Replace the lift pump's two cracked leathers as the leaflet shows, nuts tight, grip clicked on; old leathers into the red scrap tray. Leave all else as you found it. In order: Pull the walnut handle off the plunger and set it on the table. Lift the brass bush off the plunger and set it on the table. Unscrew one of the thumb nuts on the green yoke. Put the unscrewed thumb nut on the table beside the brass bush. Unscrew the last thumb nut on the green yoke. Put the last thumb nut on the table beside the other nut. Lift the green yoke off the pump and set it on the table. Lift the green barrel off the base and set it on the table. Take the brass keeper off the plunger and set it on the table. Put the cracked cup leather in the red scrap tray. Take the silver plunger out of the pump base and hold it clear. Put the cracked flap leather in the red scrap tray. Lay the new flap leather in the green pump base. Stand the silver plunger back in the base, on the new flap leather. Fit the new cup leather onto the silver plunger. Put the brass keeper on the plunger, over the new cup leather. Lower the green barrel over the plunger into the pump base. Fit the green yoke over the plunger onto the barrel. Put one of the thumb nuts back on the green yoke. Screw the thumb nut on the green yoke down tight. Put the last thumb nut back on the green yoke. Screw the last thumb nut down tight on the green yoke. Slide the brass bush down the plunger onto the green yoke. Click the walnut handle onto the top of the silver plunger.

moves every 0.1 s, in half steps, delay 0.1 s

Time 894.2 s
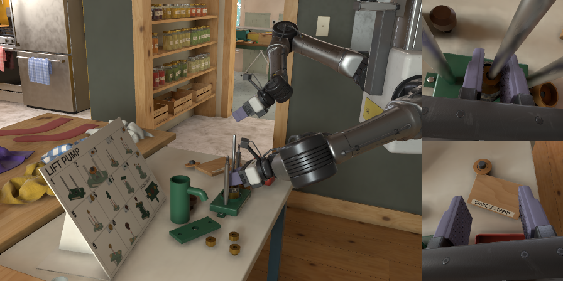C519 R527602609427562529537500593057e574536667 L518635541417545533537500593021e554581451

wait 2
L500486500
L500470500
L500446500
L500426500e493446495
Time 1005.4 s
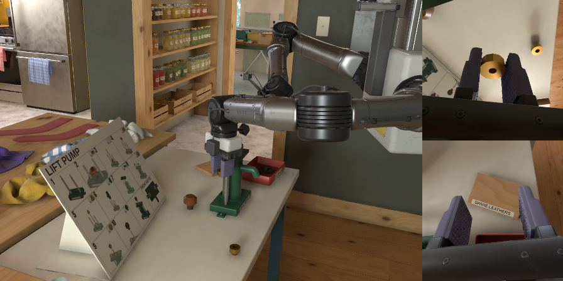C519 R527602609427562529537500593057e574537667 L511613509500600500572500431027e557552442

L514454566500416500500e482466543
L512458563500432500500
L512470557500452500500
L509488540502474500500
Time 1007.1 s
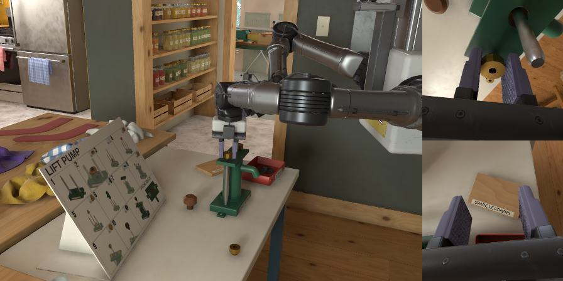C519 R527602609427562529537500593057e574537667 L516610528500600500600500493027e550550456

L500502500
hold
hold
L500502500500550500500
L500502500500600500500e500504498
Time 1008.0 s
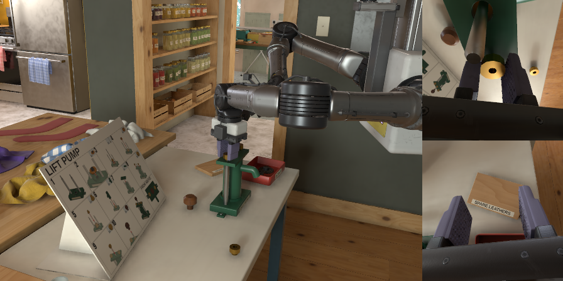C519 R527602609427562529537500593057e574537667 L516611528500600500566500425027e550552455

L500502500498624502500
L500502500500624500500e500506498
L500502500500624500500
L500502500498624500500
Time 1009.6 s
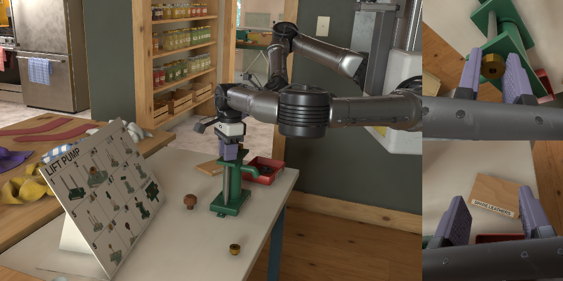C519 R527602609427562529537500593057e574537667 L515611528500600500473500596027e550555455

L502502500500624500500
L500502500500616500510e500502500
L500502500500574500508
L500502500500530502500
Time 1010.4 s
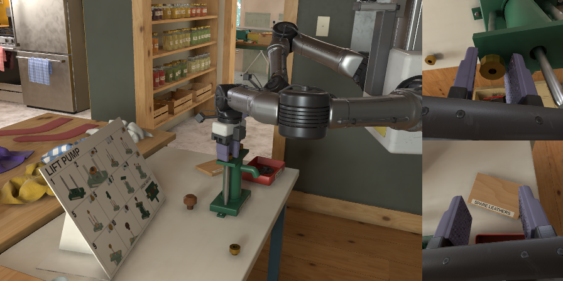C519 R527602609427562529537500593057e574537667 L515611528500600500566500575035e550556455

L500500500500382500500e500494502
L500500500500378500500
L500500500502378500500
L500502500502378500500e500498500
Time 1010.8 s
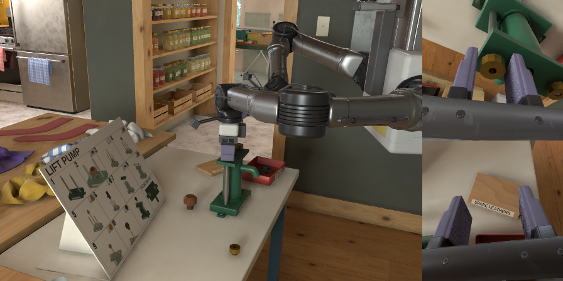C519 R527602609427562529537500593057e574537667 L515611528500600500496500600035e550555455

L500500500500378500500
L500498502500378500500e500494502
L500500500500378500500
L500500500500378500500e500494502
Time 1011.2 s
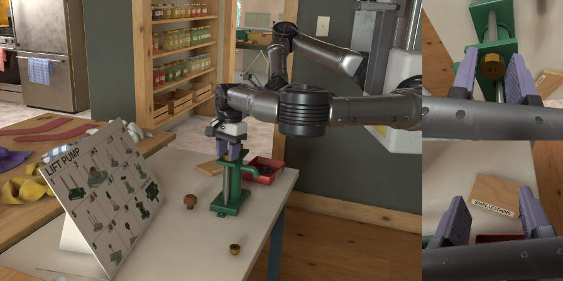C519 R527602609427562529537500593057e574537667 L515611528500600500420500560035e550555455

L500500500502378500500
L500500500502378500500e500492502
L500500500500378500500
L500500500500378500500
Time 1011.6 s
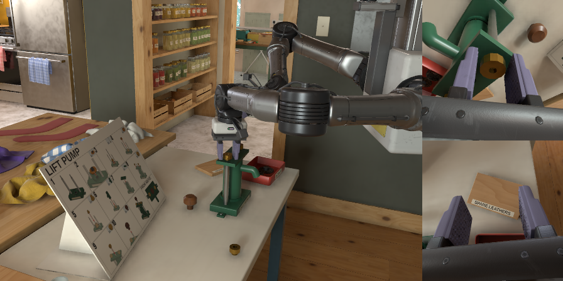C519 R527602609427562529537500593057e574537667 L516611528500600500403500477035e550554455

L500500500500378500500e500496502
L500500498502378500500
L500500500502378500500e500492502
L500502500502378500500
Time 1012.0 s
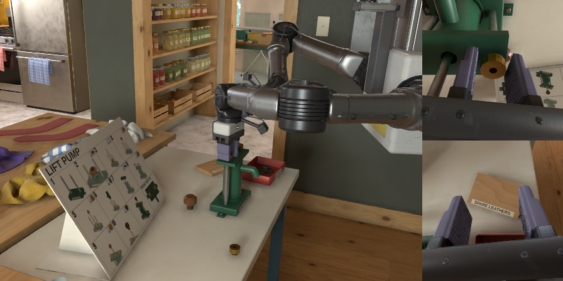C519 R527602609427562529537500593057e574537667 L515611528500600500456500410035e550553455

L500500500500378500500e499490504
L500500500500378500500
L500498500500378500500
L500500500502378500500e500494502
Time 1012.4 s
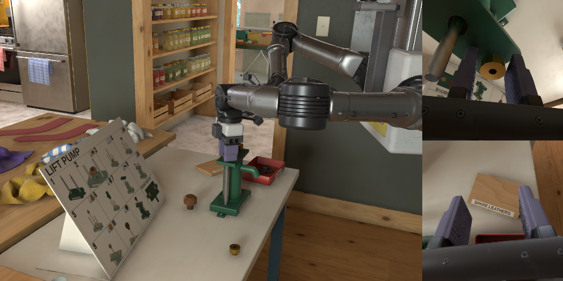C519 R527602609427562529537500593057e574537667 L515611528500600500542500409035e550552456

L500500500502378500500
L500500500502384500465
L500500500500418500500e500496502
L500500500500456500500
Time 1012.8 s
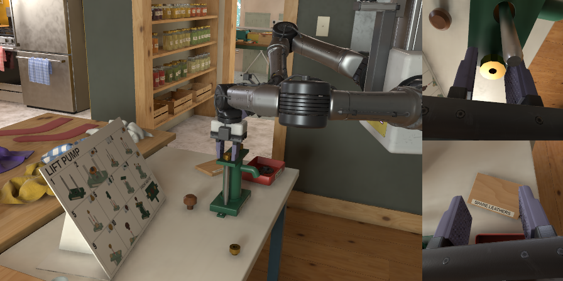C519 R527602609427562529537500593057e574537667 L515611528500600500596500473035e550551456

L500498500500482500500
L502500500
hold
hold
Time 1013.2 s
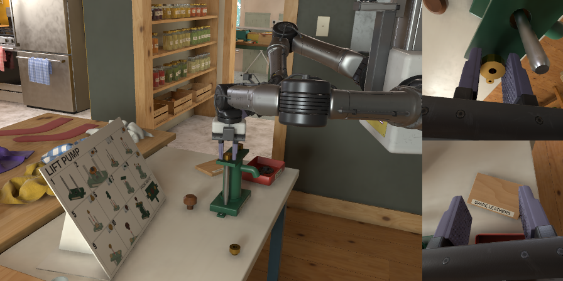C519 R527602609427562529537500593057e574537667 L515611528500600500600500494027e550550456

L500500500
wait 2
L500500500500550500500
L500500500500600500500e500502500
L500500500500622500500
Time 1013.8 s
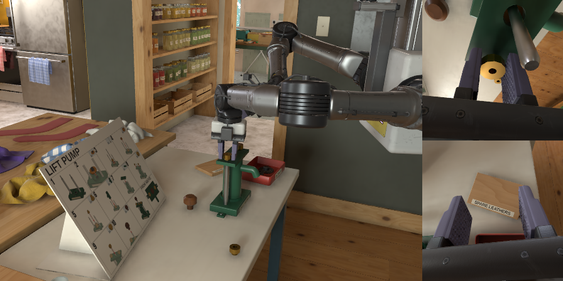C519 R527602609427562529537500593057e574537667 L515611528500600500596500471027e550551456

L500500500500624500500
L500500500498624500500e500504498
L500500500498624500500
L500500500500624500500
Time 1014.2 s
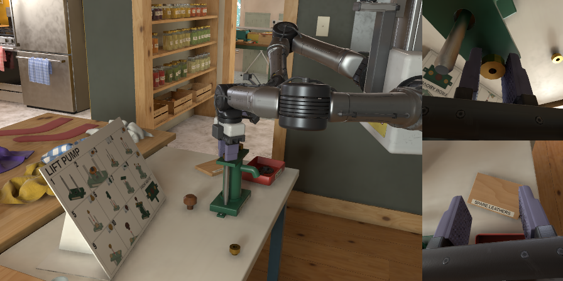C519 R527602609427562529537500593057e574537667 L515611528500600500537500407027e550552455

L500500500498624500500e500506498
L500500500498624500500
L500500500498624500500e500500500
L500500500498624500500
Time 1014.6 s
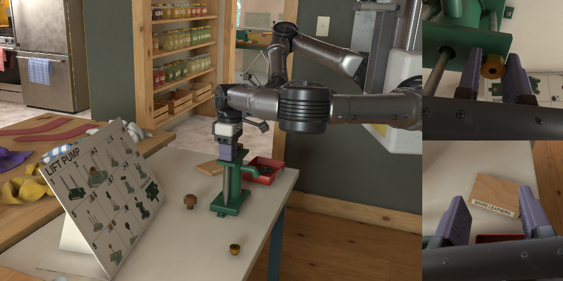C519 R527602609427562529537500593057e574537667 L516611528500600500451500413027e550553455

L500500500498624500500
L500500500500624500500e500502500
L500500500500624502500
L500500500500624502500
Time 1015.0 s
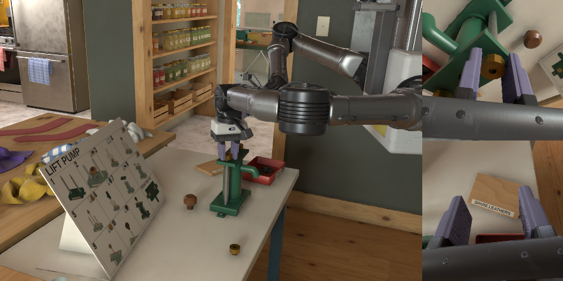C519 R527602609427562529537500593057e574537667 L515611528500600500401500484027e550554455

L500500502500624500500e500500500
L500500502500624502500
L500500500500624502500
L500500500500624500500
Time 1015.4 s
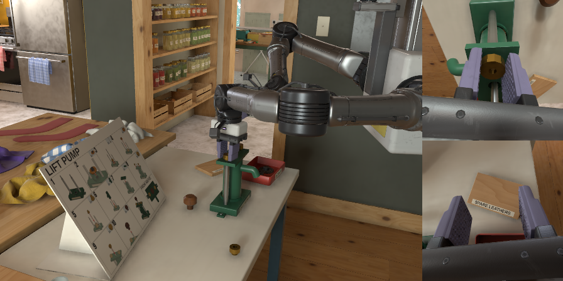C519 R527602609427562529537500593057e574537667 L515611528500600500426500567027e550555455

L500500500500624500500e500500500
L500500500500624502500
L500500500500624502500
L500500500500626500500e500500500
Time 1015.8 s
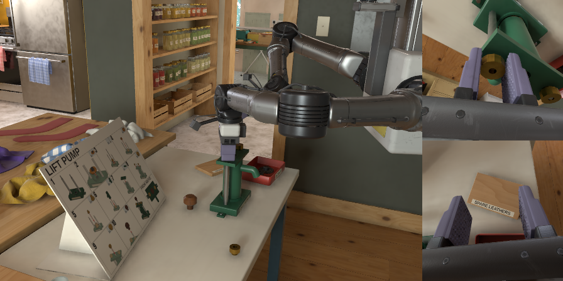C519 R527602609427562529537500593057e574537667 L515612528500600500506500600027e550556455

L500500500498616500510
L500500500500574500508
L500500500500530500500
hold
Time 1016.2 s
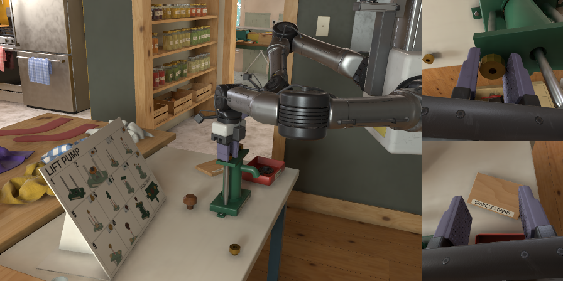C519 R527602609427562529537500593057e574537667 L515612528500600500566500575035e550556455

L502500500500492500500
L500500500500450500500
L500500500500406500500e500498500
L500500500500382500500
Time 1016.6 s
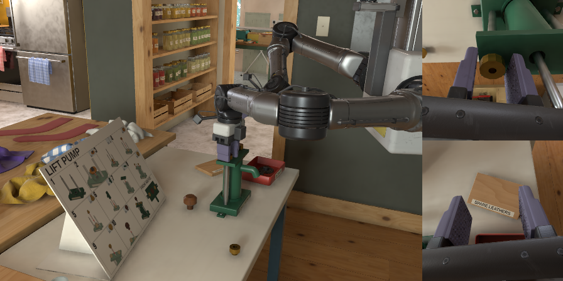C519 R527602609427562529537500593057e574537667 L515612528500600500548500588035e550556455

L500500500500378500500e500492502
L500500500500378500500
L500498500500378500500
L500500500500378500500e500494502
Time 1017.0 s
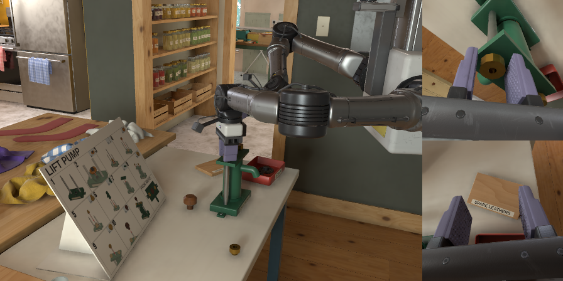C519 R527602609427562529537500593057e574537667 L516611528500600500463500593035e550555455

L500502500500378500500
L500500500500378500500
L500500500500378500500e500496502
L500500500500378500500
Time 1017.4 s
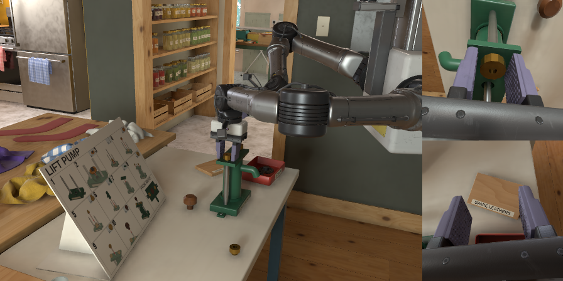C519 R527602609427562529537500593057e574537667 L516612528500600500405500531035e550555455

L500500500502378500500
L500500500502378500500e500496500
L500500500500378500500
L500498500500378500500e499488504
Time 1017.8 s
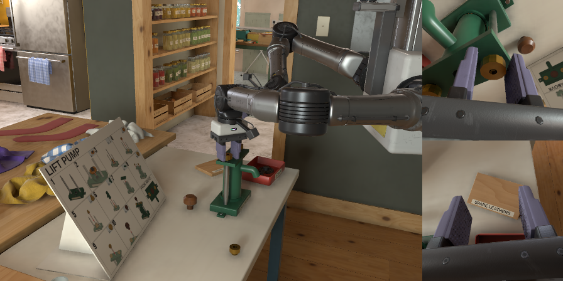C519 R527602609427562529537500593057e574537667 L516612528500600500416500446035e550554455

L500500500500378500500
L500500500500378500500
L500500500500378500500e500494502
L500500500502378500500
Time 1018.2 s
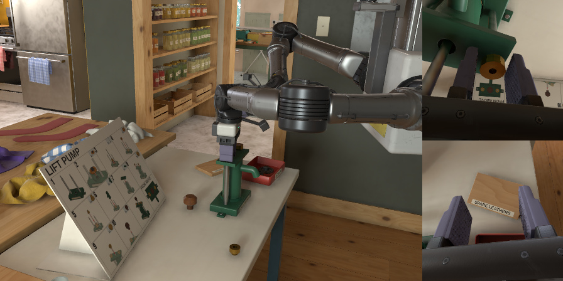C519 R527602609427562529537500593057e574537667 L516612528500600499488500401035e550553455

L500500500502378500500
L500500500500378500500e500496502
L500500500500380500500
L500500500500380500500e499492504
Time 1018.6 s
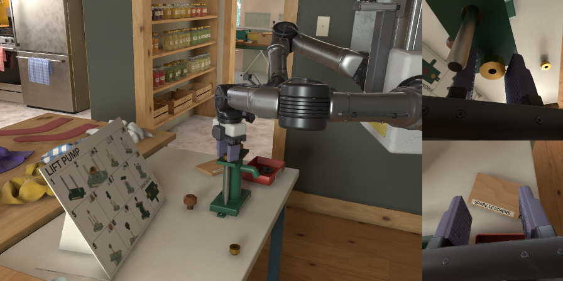C519 R527602609427562529537500593057e574537667 L516611528500600500569500428035e550552455

L500500500502384500465
L500498500500416500500
L500500500500454500500
L500502500500482500500
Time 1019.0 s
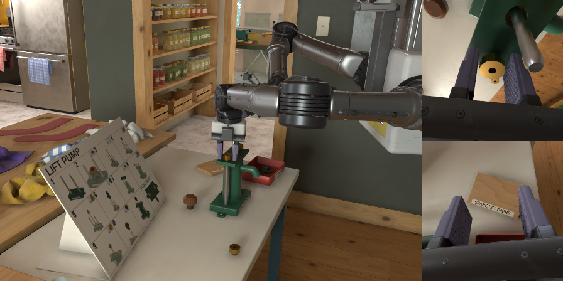C519 R527602609427562529537500593057e574537667 L516611528500600500599500489028e550551456

hold
hold
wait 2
L500502500500550500500e500496502
L500502500500600500500
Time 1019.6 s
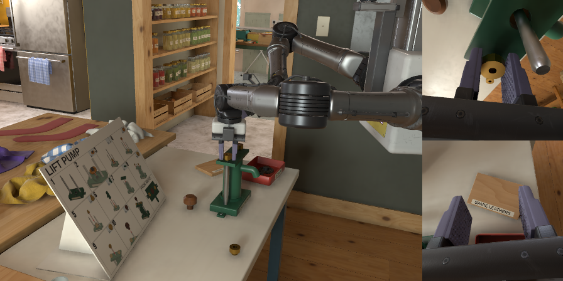C519 R527602609427562529537500593057e574537667 L515611528500600500600500494026e550551456

L500502500500622500500
L500502500500624500500e500504498
L500502500500624500500
L500502500500624500500
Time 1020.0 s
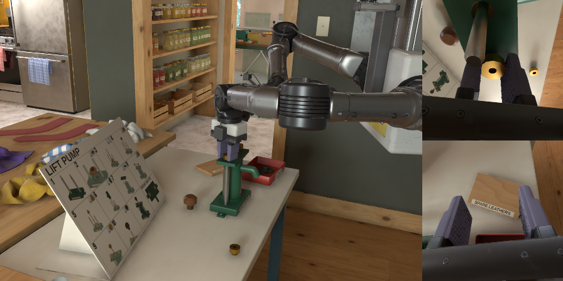C519 R527602609427562529537500593057e574537667 L515612528500600500566500425025e550552455

L500502500500624500500
L500502500500624500500e500502500
L500502500500624500500
L500500500500624502500
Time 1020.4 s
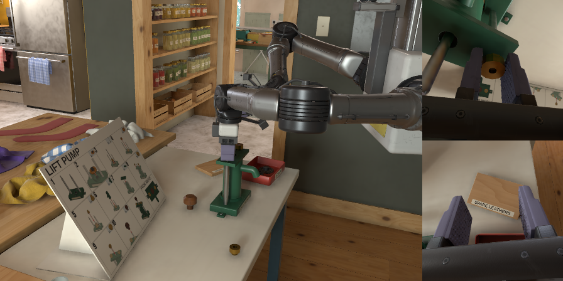C519 R527602609427562529537500593057e574537667 L515612528500600500482500402025e550553455

L500500500500624502500
L500500500498624500500e500500500
L500500500498624500500
L500500500500624502500
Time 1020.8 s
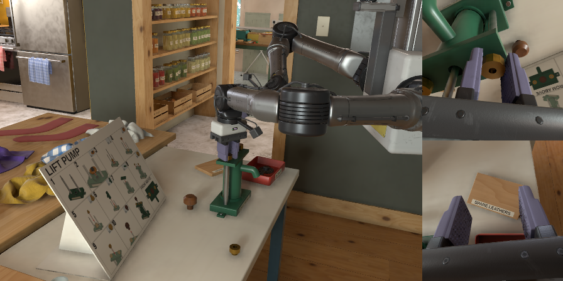C519 R527602609427562529537500593057e574537667 L515612528500600500412500452025e550554455

L500500500500624502500e500500500
L500500500500624500500
L500502500500624500500
L500500500500626502500
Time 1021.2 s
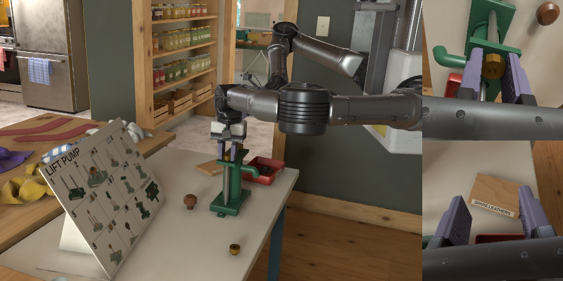C519 R527602609427562529537500593057e574537667 L515612528500600500408500539025e550555455

L500500500500624502500e500500500
L500502500500624502500
L500502500500624502500
L500502500500624500500e500500500
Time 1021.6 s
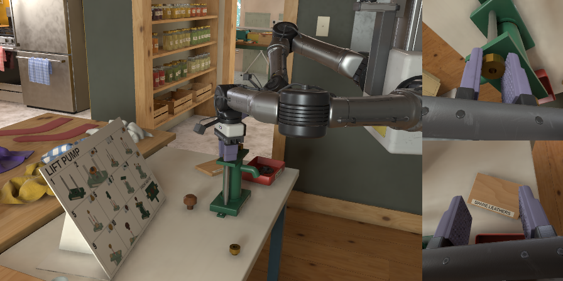C519 R527602609427562529537500593057e574537667 L515612528500600500473500596025e550556455

L500502500500624500500
L500502500500616500510
L500500500500574502500
L500500500500530502500
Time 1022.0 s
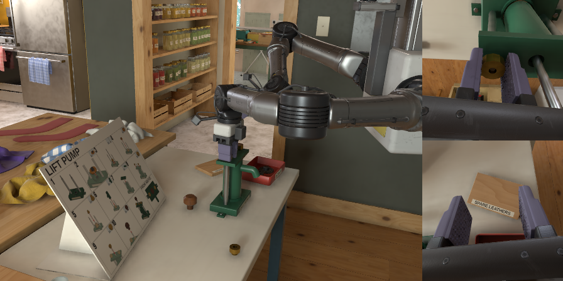C519 R527602609427562529537500593057e574537667 L515612528500600500557500582025e550556455

hold
hold
hold
L500500500500490500500
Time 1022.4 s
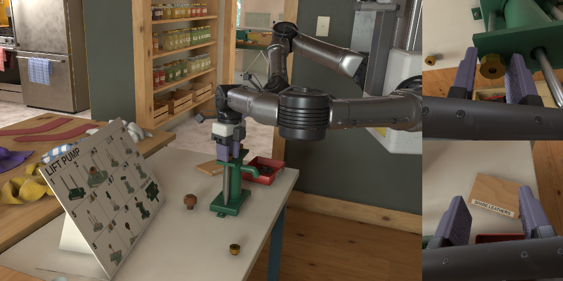C519 R527602609427562529537500593057e574537667 L516612528500600500567500574035e550557454

L500500500500450500500
L500500500500406500500e500494502
L500500500500384500500
L500500500500378500500e500492502
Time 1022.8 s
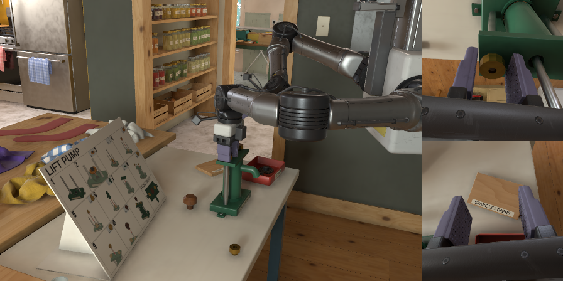C519 R527602609427562529537500593057e574537667 L516612528500600500538500592035e550556455

L500500500500378500500
L500500500502378500500
L500502500502378500500e500498500
L500500500500378500500
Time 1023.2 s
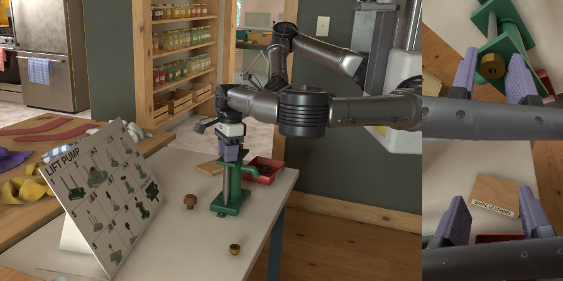C519 R527602609427562529537500593057e574537667 L515612528500600500454500589035e550556455

L500498500500378500500e500494502
L500500500502378500500
L500500500502378500500e500492502
L500500500500378498500
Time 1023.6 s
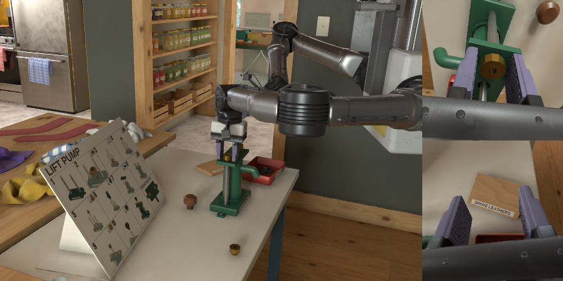C519 R527602609427562529537500593057e574537667 L515612528499600500402500520035e550555455

L500500500500378500500
L500500500500378500500e500494502
L500500500500378500500
L500500500502378500500
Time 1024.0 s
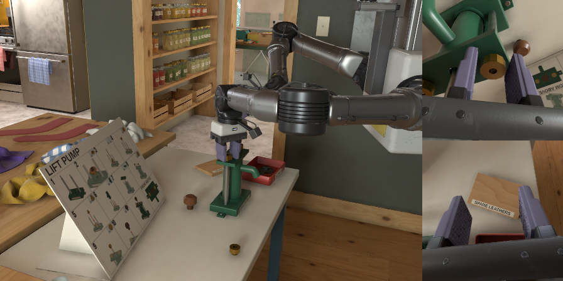C519 R527602609427562529537500593057e574537667 L516612528500600500422500437035e550554455

L500500500502378500500e500494502
L500500500500378500500
L500500500500378500500
L500500500502378500500e500494502
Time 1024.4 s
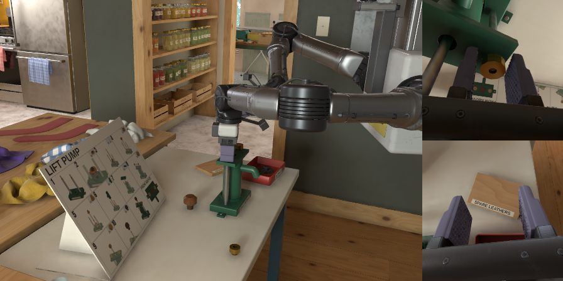C519 R527602609427562529537500593057e574537667 L515612528500600500499500400035e550553455

L500500500502380500500
L500500500500380500500
L500500500500378500500e500494502
L500500500500384500465
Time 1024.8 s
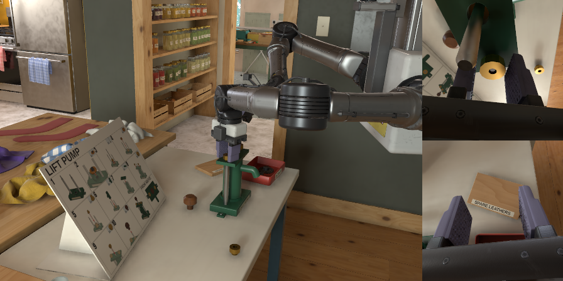C519 R527602609427562529537500593057e574537667 L515612528500600500576500435035e550552455

L500500500500418500500
L500500500500454500500
hold
hold
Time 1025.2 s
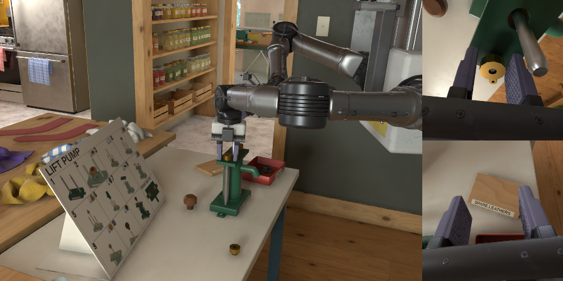C519 R527602609427562529537500593057e574537667 L515612528500600500600500491035e550551456

L500500500500500500500
hold
hold
hold
L500500500500550500500e500498502
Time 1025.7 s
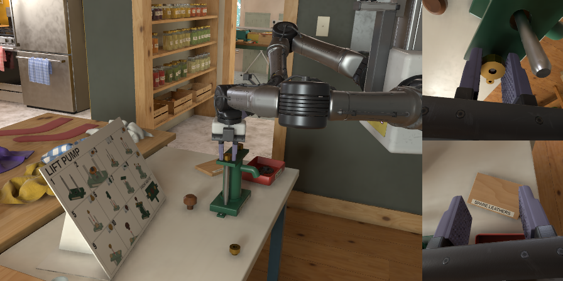C519 R527602609427562529537500593057e574537667 L515612528500600500600500493026e550551456

L500500500500600500500
L500500500500622500500
L500500500500622500500e500504498
L500500500500624500500
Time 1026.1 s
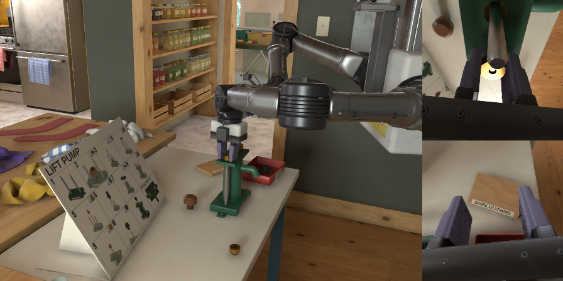C519 R527602609427562529537500593057e574537667 L515612528500600500581500441026e550552455

L500500500500624500500
L500500500500624500500e500502500
L500500500498624500500
L500500500498624500500
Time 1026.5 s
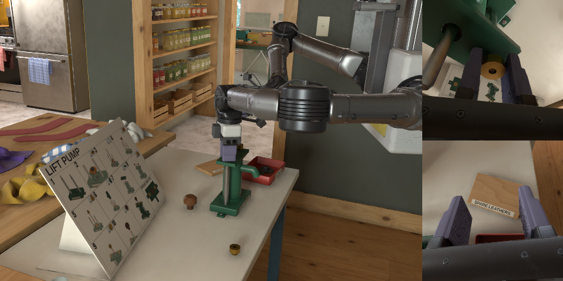C519 R527602609427562529537500593057e574537667 L516612528500600500504500400026e550553455

L500500500500624500500
L500500500500624500500e500504498
L500500500500624500500
L500500500498624500500e500500500
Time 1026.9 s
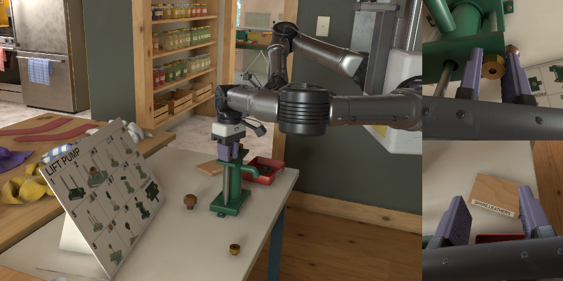C519 R527602609427562529537500593057e574537667 L515612528500600500425500434025e550554455

L500500500498624500500
L500500500498624500500e500502500
L500500500500624500500
L500500500500624502500e500500500
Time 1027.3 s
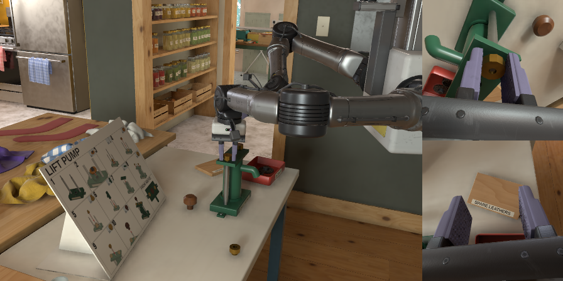C519 R527602609427562529537500593057e574537667 L515612528500600500402500518025e550555455

L500500500498624502500
L500500500498624502500
L500500500500624500500e500500500
L500500500500624500500
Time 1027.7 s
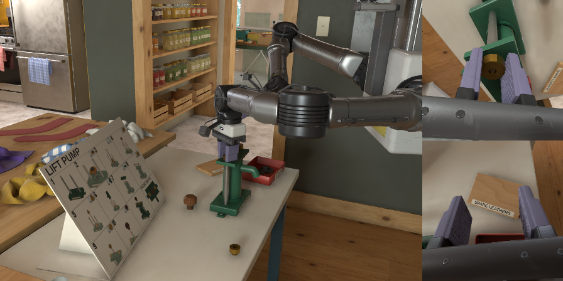C519 R527602609427562529537500593057e574537667 L515612528500600500452500588025e550556455

L500500500500624500500
L500500500500624500500e500500500
L500500500500616500510
L500500500500574500500
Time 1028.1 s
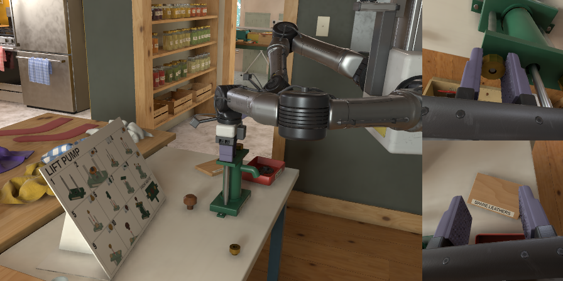C519 R527602609427562529537500593057e574537667 L515612528500600500539500592025e550556455

L500500500500530500500
hold
hold
hold
